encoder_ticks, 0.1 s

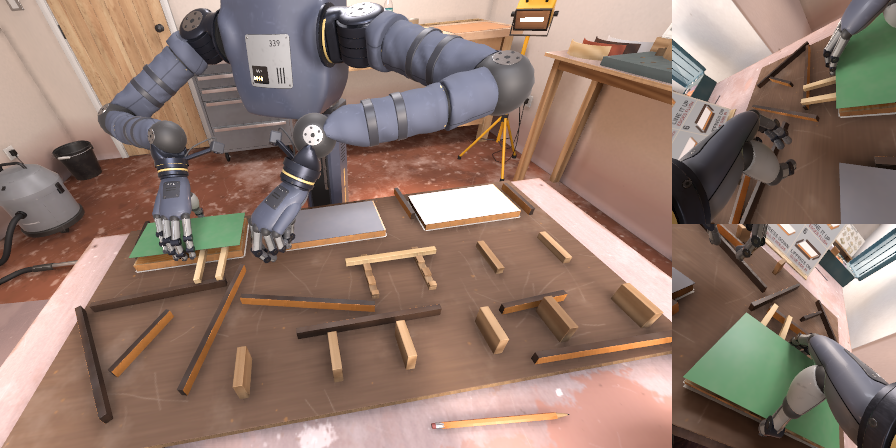R joints 52 37 -75 119 33 -70 48, 464 -43 41, 0 0 -100, 85 52 0, 96, tips 15 -20 118, 21 114 119, 4 114 120, -12 112 118, -28 107 100. L joints 73 64 -90 125 49 -54 48, 471 193 85, -1 0 -100, -91 42 1, 23, tips 15 -28 124, 24 -66 126, 6 -66 125, -10 -41 66, -21 -39 59. Torso joints 634. Base. Camera 809 489 482, -70 -35 -63, -40 91 -6
2643,2467,1196,3397,2423,1255,2594,96,15,-20,118,21,114,119,4,114,120,-12,112,118,-28,107,100,2880,2779,1019,3474,2601,1436,2594,23,15,-28,124,24,-66,126,6,-66,125,-10,-41,66,-21,-39,59,634,0,0,2048

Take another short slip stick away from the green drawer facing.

2643,2468,1196,3397,2424,1256,2593,96,14,-18,118,21,112,120,4,114,120,-12,113,118,-28,108,100,2897,2680,1018,3391,2668,1465,2482,24,15,-28,124,24,-66,126,6,-66,125,-10,-41,66,-21,-40,59,634,0,0,2048
